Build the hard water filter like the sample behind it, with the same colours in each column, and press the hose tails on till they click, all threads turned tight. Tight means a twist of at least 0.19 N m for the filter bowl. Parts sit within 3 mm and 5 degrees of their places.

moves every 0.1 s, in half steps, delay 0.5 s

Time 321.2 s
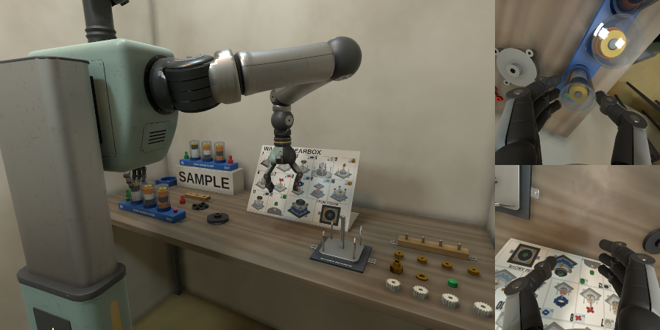C513 R528577493500600501402500521066t500457645i523541646m500542646r477541646e554480429 L374584553500600504487504401052t500536645i523468647m500466646r477468646e309491527

L500498500500604500500t500474491i500510498m500519496r500511498
L502498499500604500500t500480494i500506499m500516497r500508499
L501498497500606500500t500484496i500504499m500514498r500505499e504492505
L501498497500604500500t500487497i500503499m500512498r500504499
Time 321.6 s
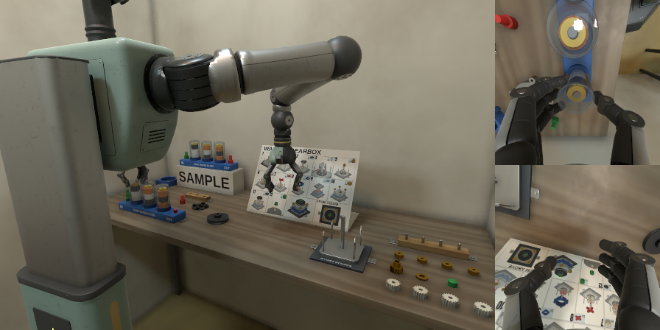C513 R528577493500600501402500521066t500457645i523541646m500542646r477541646e554480429 L374585553502600503429504430048t500531644i523475645m500465646r477474645e308491526

L500498496498604501500t500488498i500502500m500511499r500503500
L500498496498606501500t500489498m500513498
L500498496500606500500t500489498i500502500e517492510
L498498496500604500500t500490498i500501500r500502500
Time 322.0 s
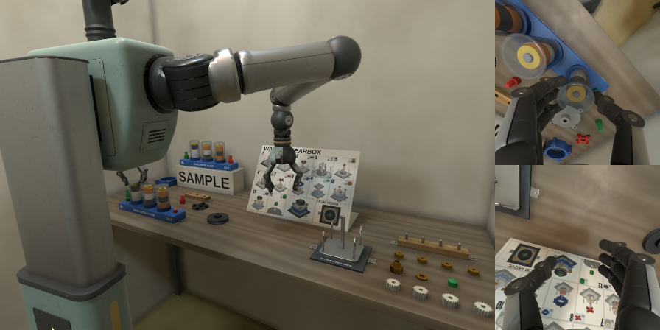C513 R528577493500600501402500521066t500457645i523541646m500542646r477541646e554479429 L373585553504600501400504502048t500531644i523474646m500465647r477474646e307490526

L498500494498604501500m500509499
L498500494498604501500t500491499r500501500e518488512
L498498494498604501500t500492499i500499500
L496498495500606500500m500510498
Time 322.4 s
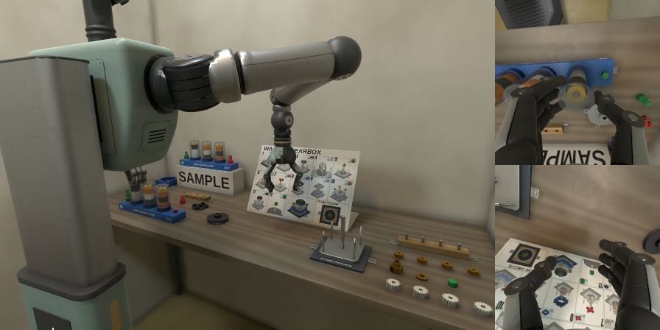C513 R528577493500600501402500521066t500457645i523541646m500542646r477541646e554480429 L374585553503600498431504573049t500532645i523474646m500466647r477474646e309489527

L496500495500606500500t500492498m500509498r500500499
L497500497498606501500t500493499
L495500498498606501500i500501500r500499500e512488508
L495500498500604500500t500490498i500502500m500510498r500501500
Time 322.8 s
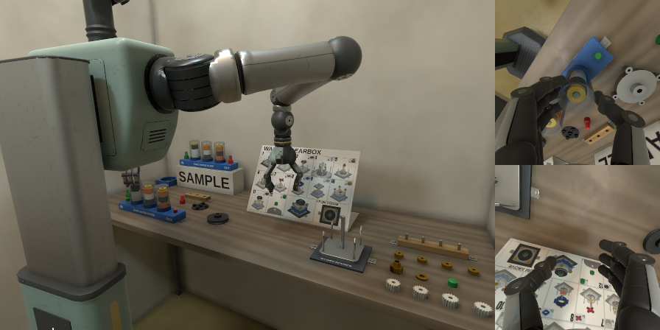C513 R528577493500600501402500521066t500457645i523541646m500542646r477541646e554480429 L374585554500600496503504600050t500533645i523474646m500466647r477474646e311487529

L495500498501604502500t500487497i500503499m500511498r500503500
L495500498501604502500
L495500498498604501500e508488503
L496498500498606501500t500488498i500501500r500501500
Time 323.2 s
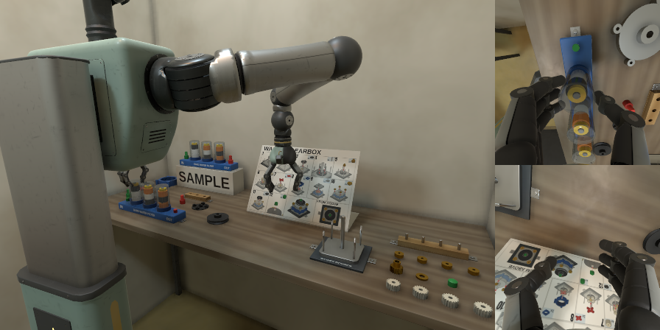C513 R528577493500600501402500521066t500457645i523541646m500542646r477541646e554480429 L374585553498600497574504567050t500534645i523473646m500466647r477473646e313485530

L496498500501606502500t500489498m500510498
L496500500501604502500
L496500500500598500500t500490498m500509498
L496498500500560500500i500500501e502492499
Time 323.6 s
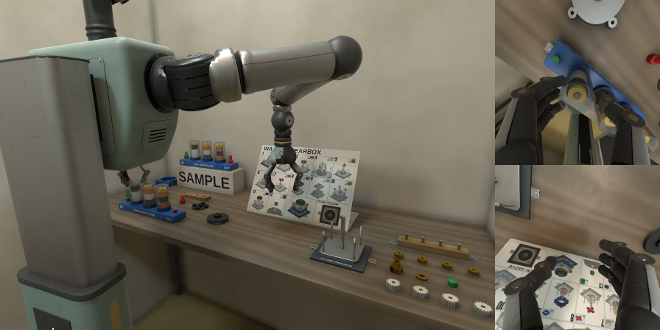C513 R528577493500600501402500521066t500457645i523541646m500542646r477541646e554479429 L374585553497600500600503494049t500533645i523475646m500467647r477474646e314484530

hold
hold
Li500500499r500500499
Lt500493499i500500499m500506499r500500499
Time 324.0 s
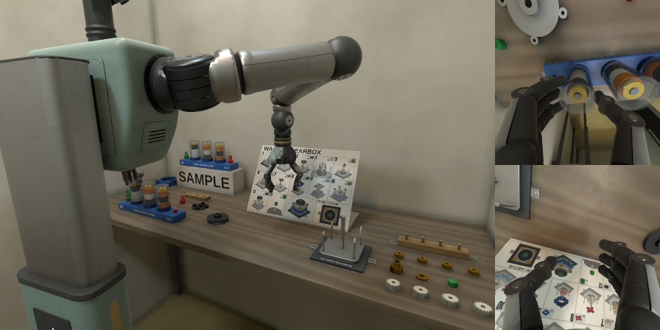C513 R528577493500600501402500521066t500457645i523541646m500542646r477541646e554480429 L374585553497600503566504425049t500534645i523475646m500467647r477474646e314482530

Lt500498500i500500499m500502500r500500501
L496498502502496499500t500501500i500500501m500499500r500500501
L496498502502488499500i500499501r500499501
L496500500500476500500i500498501m500499500r500499500
L497500499501442502500t500500499i500498500m500498500r500498500
L500498500501410502500t500502500i500496500m500496500r500496500
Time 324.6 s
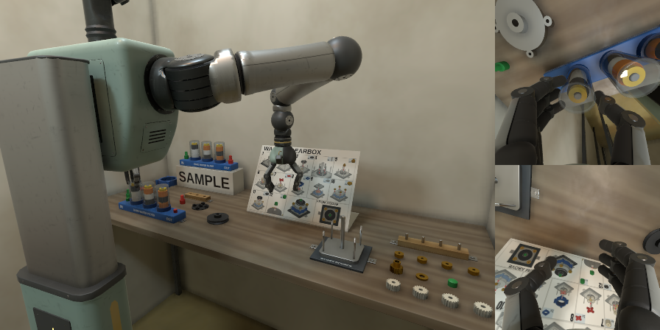C513 R528577493500600501402500521066t500457645i523541646m500542646r477541646e554480429 L374585553498600503551504414050t500534645i523474646m500467647r477474646e314481530

L500498500502394499500t500506500i500491500m500493500r500491500e511504506
L497500499500392500500t500507500i500489500r500490500
L497498497500396500500t500504500m500497500
L498498496500392500500t500501500m500500499
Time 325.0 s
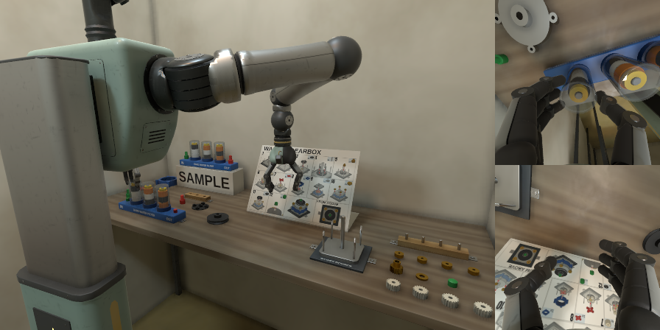C513 R528577493500600501402500521066t500457645i523541646m500542646r477541646e554480429 L374585553498600503559503419053t500536645i523473647m500466647r477473647e313481530

L498498496503394501500t500498500m500501500r500498500e503506503
L498500496501394502500m500501500
L501500497500394500500
L499500498500394500500e495506498
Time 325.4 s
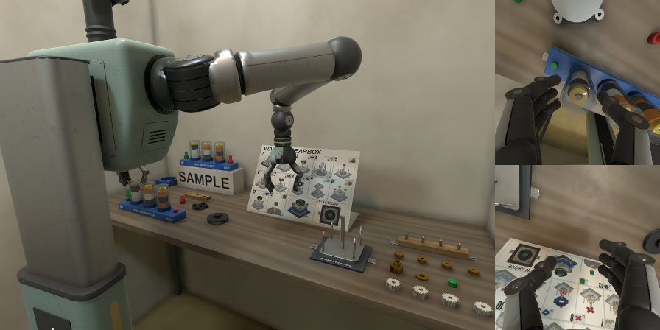C513 R528577493500600501402500521066t500457645i523541646m500542646r477541646e554480429 L374585553496600500599504489065t500542645i523464647m500460647r477464647e314482530

L499498498502394499500
L499498498502394499500
L499498498500396500500
L499498498500392500500e497502497
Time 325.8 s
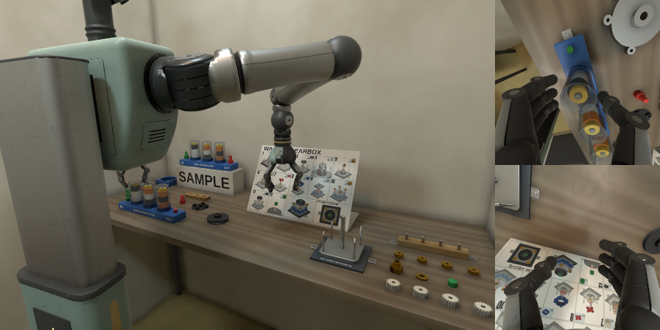C513 R528577493500600501402500521066t500457645i523541646m500542646r477541646e554479429 L374585553497600497577504564063t500541645i523461647m500460647r477462647e314484530

L499498498501394502500
L499500498500396500500
L498500496500396500500
L501498497500396500500
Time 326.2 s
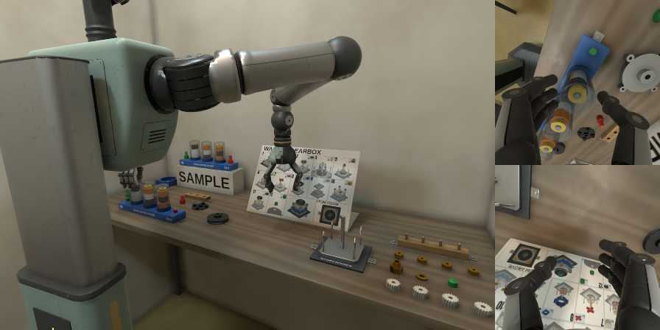C513 R528577493500600501402500521066t500457645i523541646m500542646r477541646e554480429 L374585553500600497517503598063t500541645i523461647m500461647r477462647e312487529

L501498497501396502500r500499500e497506499
L499500498501394502500
L499498498502396499500e498502496
L499500498502400499500
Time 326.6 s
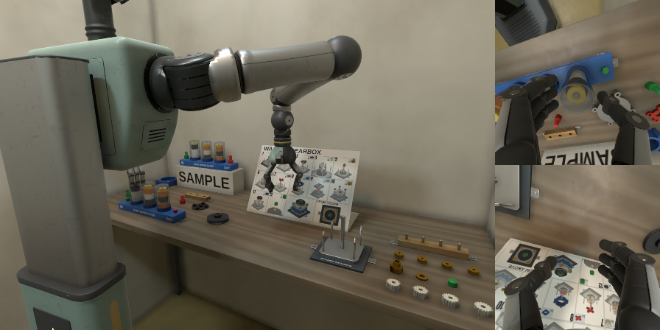C513 R528577493500600501402500521066t500457645i523541646m500542646r477541646e554479429 L373585553503600497433504574063t500541645i523461647m500461647r477462647e309488528

L501500497500438500500
hold
L499498498
hold
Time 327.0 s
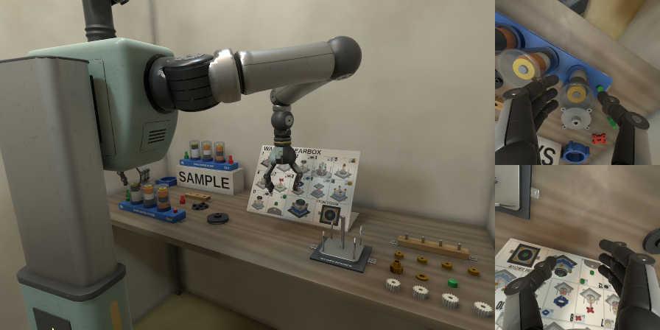C513 R528577493500600501402500521066t500457645i523541646m500542646r477541646e554480429 L373585553504600500400504503063t500541645i523463647m500461647r477461647e308490526

hold
hold
Lt500496500i500504500m500504500r500504500
L499498498500502500500t500493500i500507500m500507500r500507500
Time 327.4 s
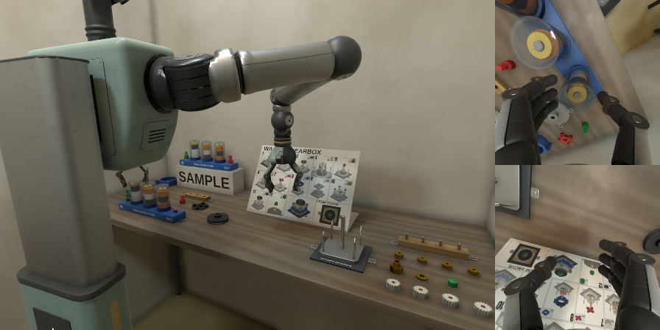C513 R528577493500600501402500521066t500457645i523541646m500542646r477541646e554479429 L374585553504600501406504466063t500541645i523461647m500461647r477461647e307490526

L499498498500504500500t500490500i500510500m500510500r500510500
L499498498500504500500t500496500i500502500m500502500r500502500
L499498498500510500500t500484496i500507499m500508499r500507499
L499500498500520500500t500469488i500514496m500517496r500514496
L499500498500548500500t500459480i500521494m500525493r500521494
L501498497500578500500t500462481m500527492r500516495
L502496499500590500500t500460481i500521494m500532491r500519495e509492507
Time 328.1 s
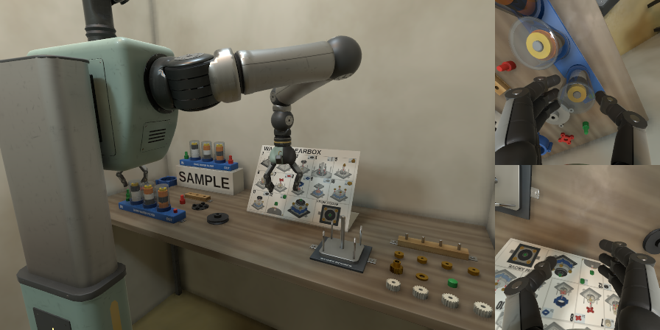C513 R528577493500600501402500521066t500457645i523541646m500542646r477541646e554479429 L374585553504600501405504468053t500536645i523467647m500465647r477467647e307490526

L503496497500590500500t500461482i500520494
L503496497500594500500t500462483i500519495m500531492r500518495
L500496496500592500500t500463483i500518495m500530492r500517495e515492509
L500496496500592500500t500464484i500517495m500529492r500516495
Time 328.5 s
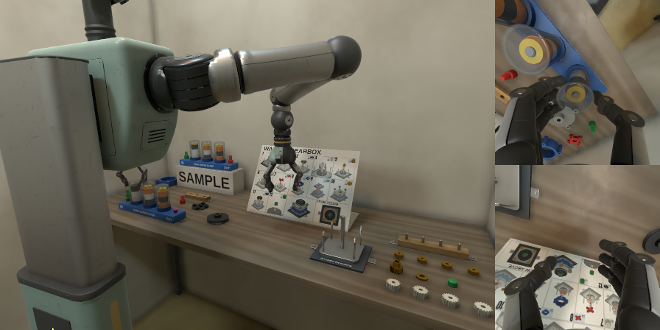C513 R528577493500600501402500521066t500457645i523541646m500542646r477541646e554479429 L373585553504600501402504480048t500531644i523473646m500465647r477474645e307490526

L500496494500594500500t500465485
L500496494501592502500m500528493r500515496
L500496494501592502500e518488512
L498496494498594501500t500466486i500516496
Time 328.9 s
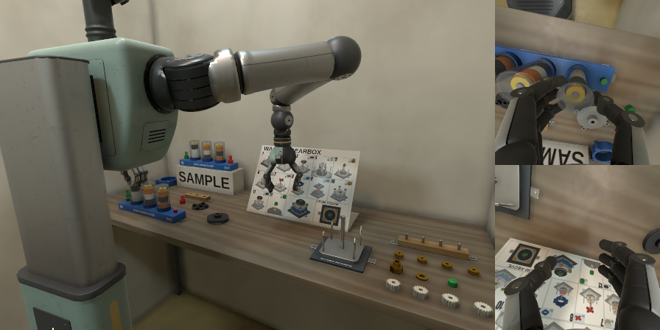C513 R528577493500600501402500521066t500457645i523541646m500542646r477541646e554480429 L373585554504600498416504554048t500530644i523474646m500465647r477474646e308489527

L498496494498592501500
L495496493500592500500
L495496493500586500500m500527493r500514496e511492506
L494498496500554500500t500466487i500515496e509490505
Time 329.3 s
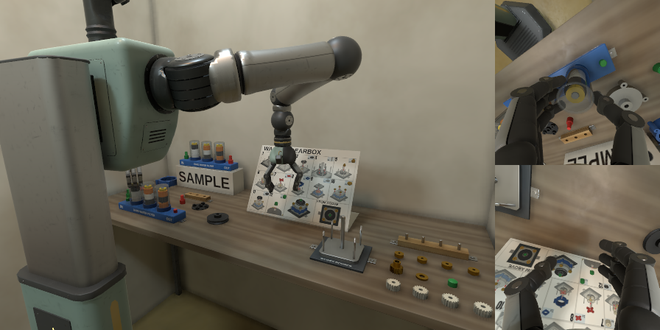C513 R528577493500600501402500521066t500457645i523541646m500542646r477541646e554480429 L374585554502600497470504595048t500530644i523474646m500465647r477474646e310488528

hold
L499498498500500500500t500468488i500514496m500526494r500513497
hold
hold
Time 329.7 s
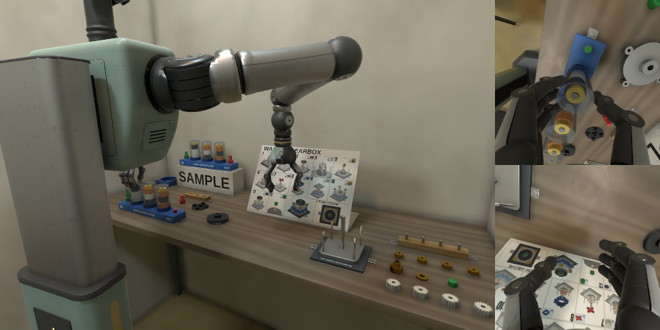C513 R528577493500600501402500521066t500457645i523541646m500542646r477541646e554480429 L374586554499600496539504592048t500531644i523474646m500465647r477475646e313486530

R499498498 L497498497500500500500
hold
hold
L497498497500504500500t500469488i500513496m500525493r500512496
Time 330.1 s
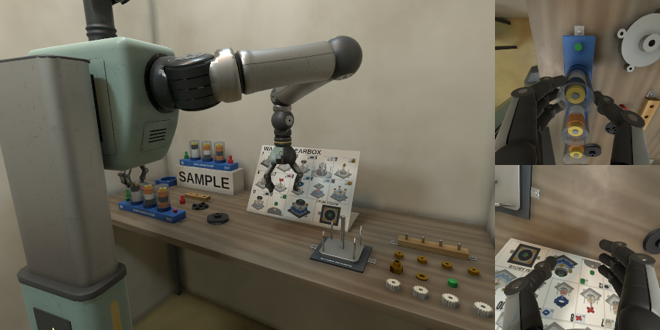C513 R528577493500600501402500521066t500457645i523541647m500542646r477541646e554479429 L374586554498600497558503581048t500531644i523474646m500465647r477475646e314485530

L497498497500510500500t500469489m500525494
L497498497500510500500t500470489
hold
hold
Lt500480494i500508498m500516497r500507498
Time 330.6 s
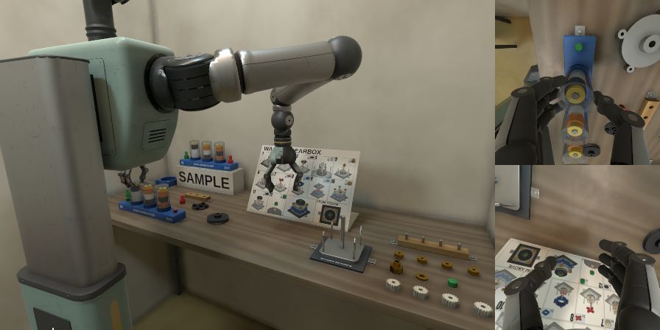C513 R528577493500600501402500521066t500457645i523541646m500542646r477541646e554479429 L374586554499600497558504582048t500531644i523474646m500465647r477475646e314485530

L497498499500500500500t500495499i500502500m500504500r500502500
Lt500501500i500499500m500499500r500499500
hold
Lt500500499i500499500m500499500r500499500
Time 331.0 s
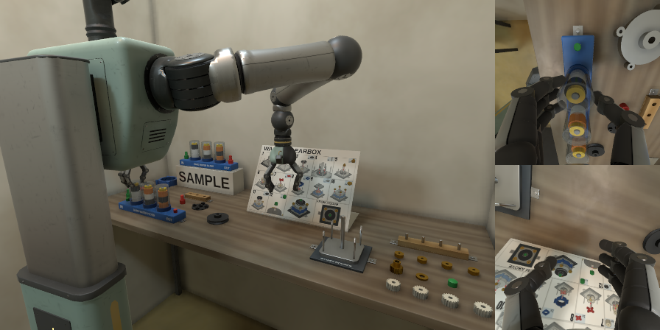C513 R528577493500600501402500521066t500457645i523541647m500542646r477541646e554479429 L374586554498600497561504579048t500531644i523474646m500465647r477475646e314485530

Lt500500499i500499500m500499500r500499500
Lt500503500i500496500m500496500r500496500
Lt500507501i500489500m500493500r500488500
Lt500511501i500488501m500492500r500483500
Lt500507500i500491500m500496499r500489500
Lt500504500i500495500r500495500
Lm500501499
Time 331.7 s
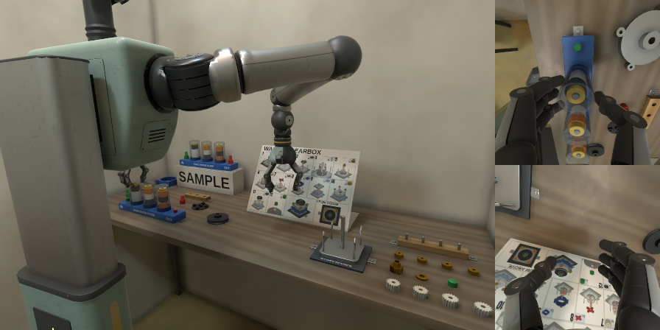C513 R528577493500600501402500521066t500457645i523541646m500542646r477541646e554479429 L374586554498600497561504579053t500534644i523472646m500463647r477473646e314485530

Lt500504502i500491501m500497501r500493501
Lt500515503i500477500m500487502r500478500
Lt500522503i500457494m500476502r500457494
Lt500525500i500450484m500474499r500453487
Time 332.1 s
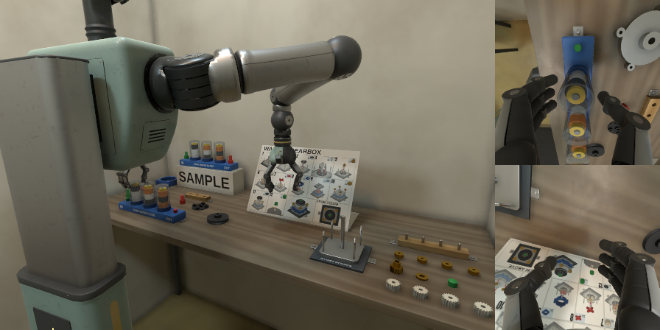C513 R528577493500600501402500521066t500457645i523541646m500542646r477541646e554479429 L374586554498600497561504579068t500542645i523461647m500456647r477458646e314485530

Lt500521498i500465486m500482498r500466486
Lt500514497i500482490r500483490
Lt500507498i500492494r500490493
Li500494495r500493495
L499496498t500500499m500501500r500495496
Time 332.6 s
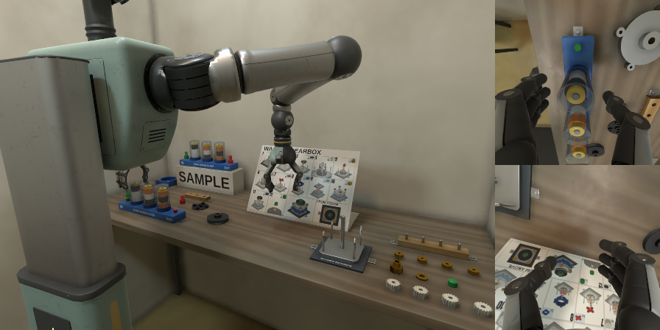C513 R528577493500600501402500521066t500457645i523541646m500542646r477541646e554479429 L374586554498600497561504579092t500554648i523437647m500444649r477437647e314485530

L499478498t500496500m500504500
L497456503t500493500m500508500
L480456530500498500500t500491500m500510500
L460470560t500490499m500510499
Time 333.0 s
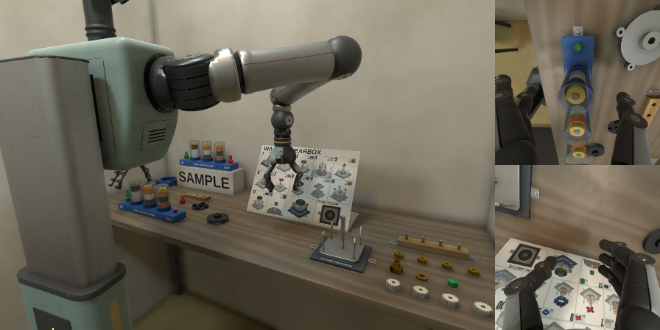C513 R528577493500600501402500521066t500457645i523541646m500542646r477541646e554479429 L374586554498600497561504579126t500574646i523402633m500427647r477402633e314485530

L447496576499498503500t500491499m500510499
L444516584499498503500t500493499m500510499
L446528583499498503500t500494500m500511500
L446532583t500494500m500511500e533504521
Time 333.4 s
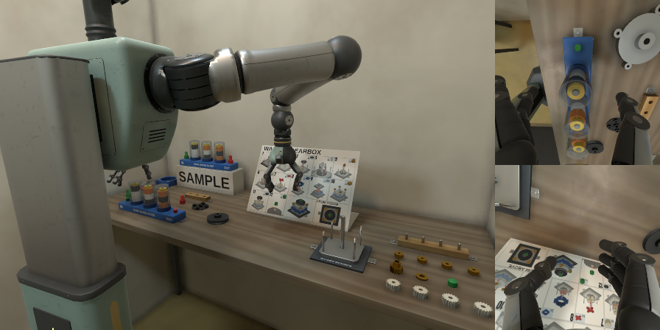C513 R528577493500600501402500521066t500457645i523541646m500542646r477541646e554479429 L374581554498600497561504579122t500571646i523398629m500431647r477397629e313484530

L449530580501498502500t500493500m500512500
L447532581t500492500m500512500
L451542575501498502500t500491500m500512500
L456550566501498502500t500491500m500512501
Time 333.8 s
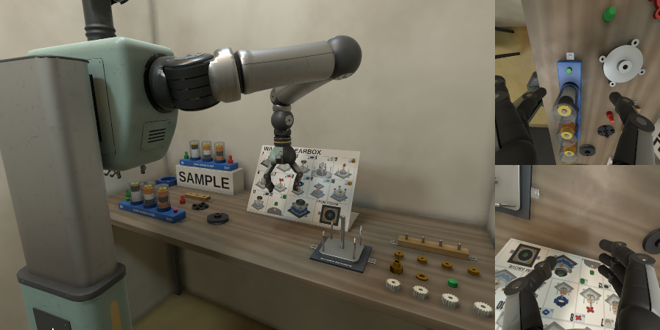C513 R528577493500600501402500521066t500457645i523541646m500542646r477541646e554479429 L364579570498600496560505580098t500560645i523397629m500444646r477397629e313483530

L468552548t500491500m500512500
L482548525502500504500t500491500m500505500
L492528508t500491500m500505500
Lt500491500m500503500
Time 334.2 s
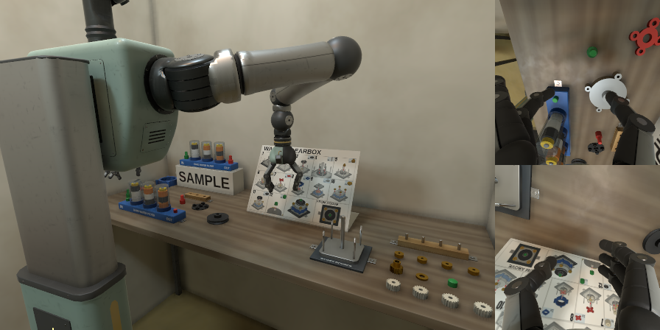C513 R528577493500600501402500521066t500457645i523541646m500542646r477541646e554480429 L352587589497600494559507581078t500554645i523397629m500458646r477397629e321486535

Lt500490500
Lt500489500
Lt500491498i500502502m500515496r500501501
Lt500499500i500500499m500501500r500500499
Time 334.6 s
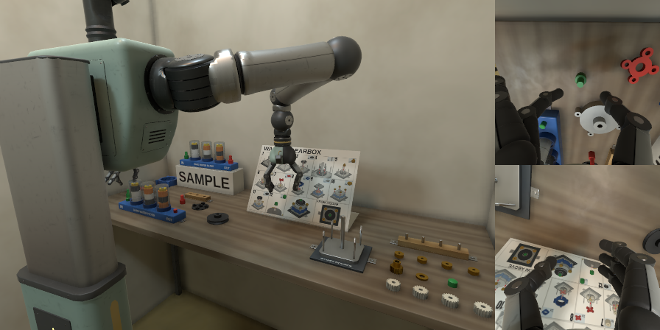C513 R528577493500600501402500521066t500457645i523541646m500542646r477541646e554480429 L345598600495600493558508581056t500544645i523397629m500471647r477397629e332493540

L499500498t500498500i500500499m500499501
L501508497t500496500i500499499m500498501r500499499
L505518496t500495500m500504500r500498498
L505530496t500495500m500505500
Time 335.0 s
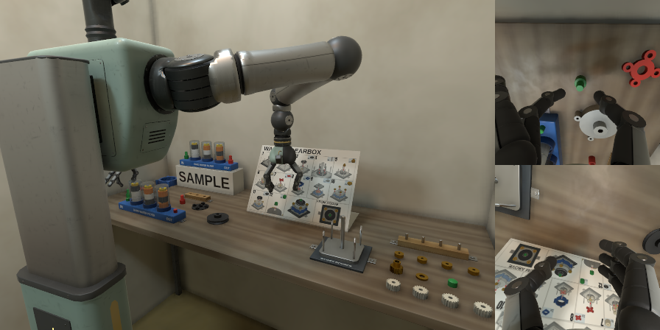C513 R528577493500600501402500521066t500457645i523541646m500542646r477541646e554480429 L345599600495600494558508581043t500534645i523397629m500473647r477397629e332494540

L503538497t500495500m500504500
L501534497t500495500m500504500
L501522497t500495500m500505500
L499510498t500495500
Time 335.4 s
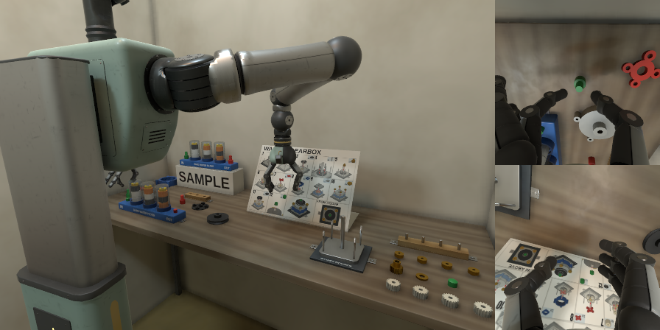C513 R528577493500600501402500521066t500457645i523541646m500542646r477541646e554480429 L345600600495600494558508581035t500529645i523398629m500477647r477400632e333495540

L498502496t500495500m500504500
Lt500495500m500505500
Lt500495500
Lt500498500m500499500
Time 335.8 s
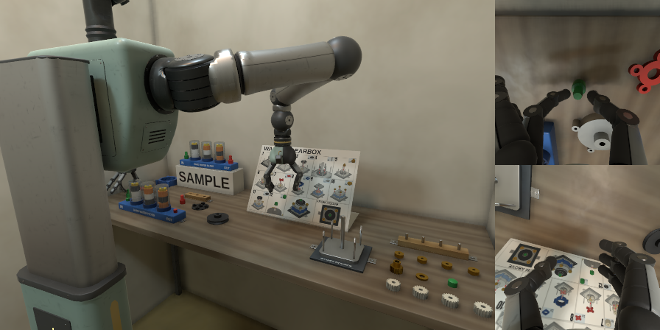C513 R528577493500600501402500521066t500457645i523541646m500542646r477541646e554480429 L346608600495600493558508581024t500524645i523397629m500482646r477401632e336500541

Lt500495498i500504503m500509496r500499499
L500496496t500492497i500506505m500514494r500502502
L500480496i500506505r500505504
L502460490t500492497i500506505m500513495r500506505
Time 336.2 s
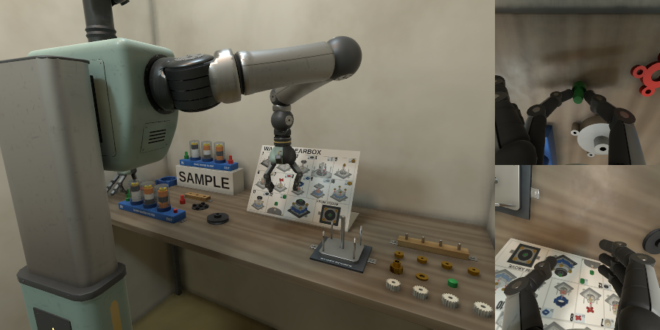C513 R528577493500600501402500521066t500457645i523541646m500542646r477541646e554480429 L346610600495600494558508581015t500519645i523397629m500486647r477401632e336501541

L514452466499498498500i500506505r500506504
L526452437i500507505r500505504
L531460420i500507504
L534470416i500507504
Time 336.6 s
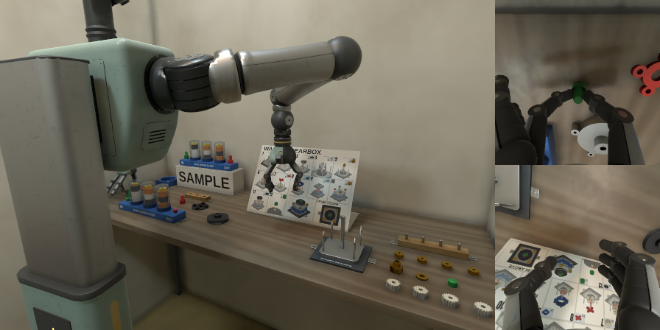C513 R528577493500600501402500521066t500457645i523541646m500542646r477541646e554480429 L346609600495600494558508581012t500517645i523401632m500488646r477403634e336500541

L536476415i500507504
L540478414i500507504e468486481
L537484413i500507504r500501500e479486485
L536490415e482498488
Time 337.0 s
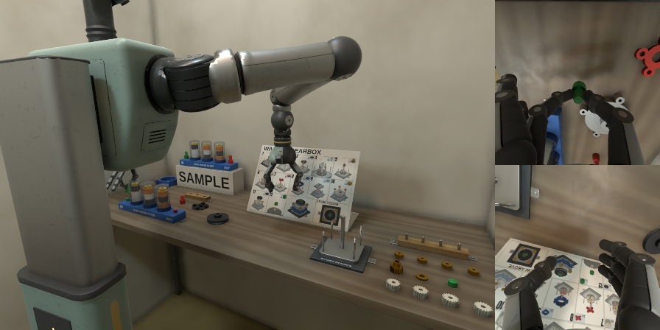C513 R528577493500600501402500521066t500457645i523541647m500542646r477541646e554480429 L350599591496600494557508582011t500517645i523409638m500488646r477411640e327493538

L527502435i500504502r500502501e489506494
L515516459r500505503e503510501
L509514479e506506504
hold
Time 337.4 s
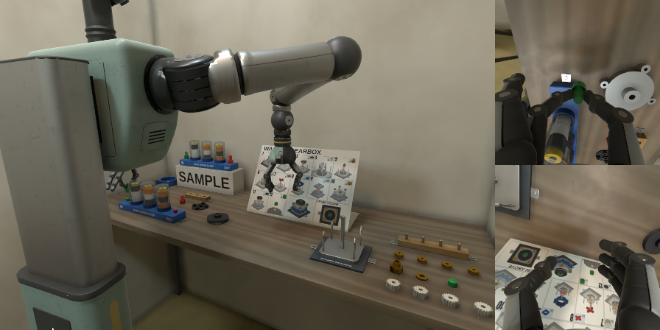C513 R528577493500600501402500521066t500457645i523541646m500542646r477541646e554480429 L358594572495600494557507582011t500517645i523417643m500488646r477411640e315489532

hold
hold
hold
hold
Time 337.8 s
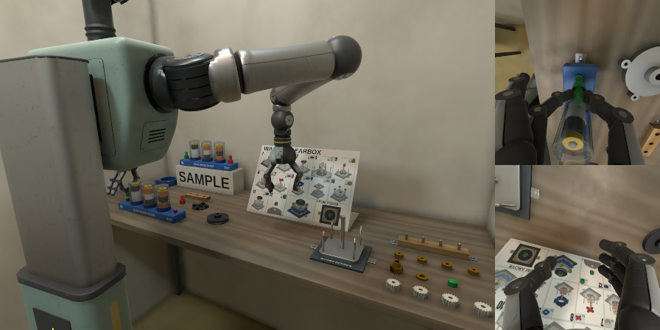C513 R528577493500600501402500521066t500457645i523541646m500542646r477541646e554479429 L363596560495600494557508582011t500517645i523421645m500488646r477414642e312490530

hold
hold
hold
hold
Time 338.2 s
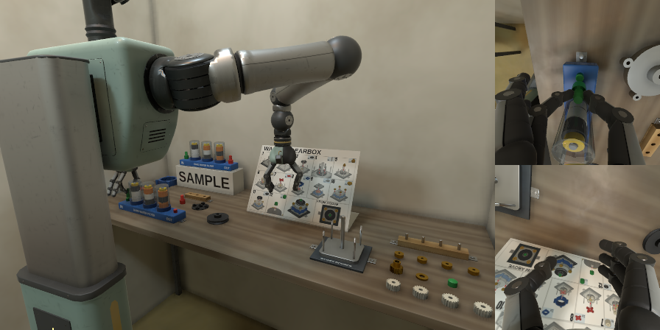C513 R528577493500600501402500521066t500457645i523541646m500542646r477541646e554479429 L363596560495600494557508582011t500517645i523422645m500488646r477417643e312490530

L497498499
L492500501
L491502504
L491502504
L491500504
L491500504
L494502502
L496506500
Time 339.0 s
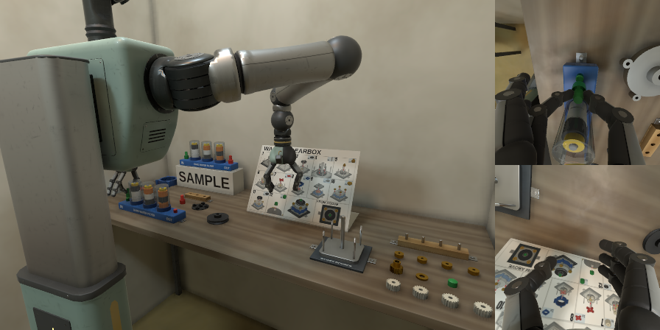C513 R528577493500600501402500521066t500457645i523541646m500542646r477541646e554479429 L362596561495600494557508582011t500517645i523422645m500488646r477417643e312490529

L497508499
L501508497
L501508497
L499510498
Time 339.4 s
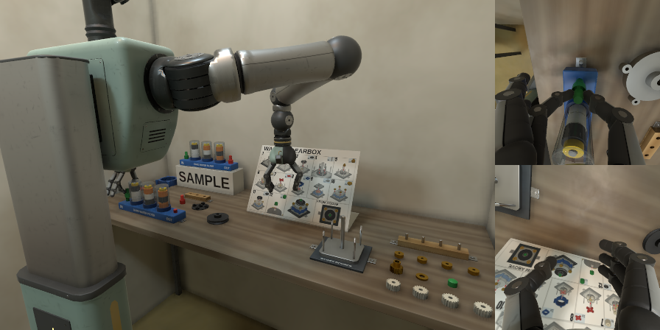C513 R528577493500600501402500521066t500457645i523541646m500542646r477541646e554479429 L361597562496600494557508582011t500517645i523422645m500488646r477417643e311490529

L499510498
L499508498
L499508498
L499510498
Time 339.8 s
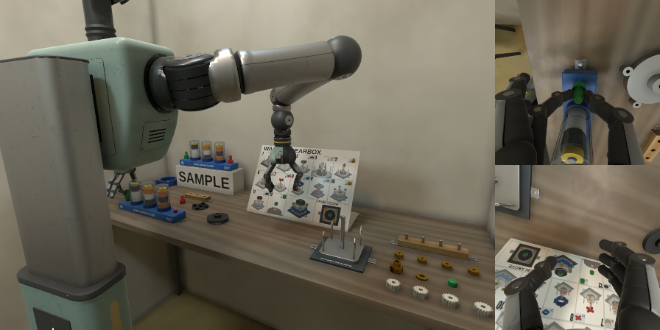C513 R528577493500600501402500521066t500457645i523541646m500542646r477541646e554479429 L360598562496600494557508582012t500517645i523422645m500488646r477417643e312491529

L499498498
hold
hold
hold
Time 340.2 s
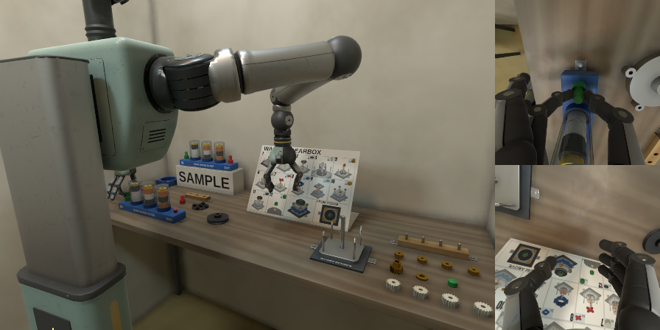C513 R528577493500600501402500521066t500457645i523541646m500542646r477541646e554479429 L360601562496600494557508582012t500517645i523422645m500488646r477417643e312492530

hold
hold
Lt500491496m500515494
L501500497t500484493i500498499m500524488r500499499
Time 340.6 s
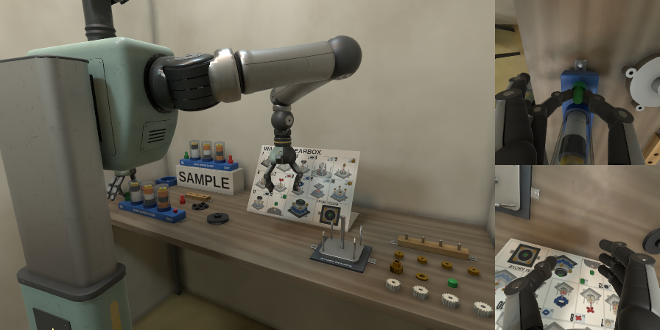C513 R528577493500600501402500521066t500457645i523541646m500542646r477541646e554479429 L360601562496600494557508582011t500517645i523422645m500488646r477417643e312492530

L499502498t500479490m500532482
L499506498t500479490i500500499m500533481r500501500
L499508498i500501500r500503501
L499514498r500504502
L499518498r500504502
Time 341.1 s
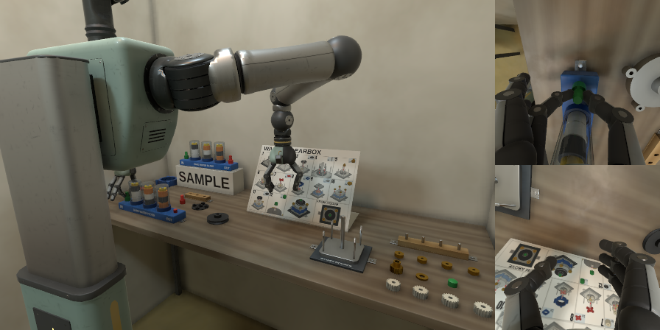C513 R528577493500600501402500521066t500457645i523541646m500542646r477541646e554479429 L360601562496600494557508582011t500516644i523422645m500488646r477417643e312492530

L499522498
L499526498
L499530498
L499534498
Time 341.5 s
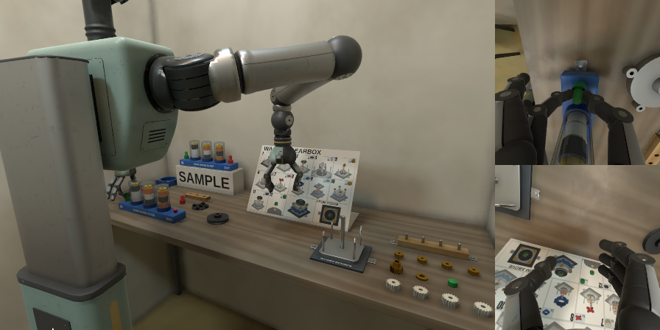C513 R528577493500600501402500521066t500457645i523541646m500542646r477541646e554479429 L360601562495600494557508582010t500515644i523421644m500487646r477418643e313492530

L498500501
L497500499
hold
hold
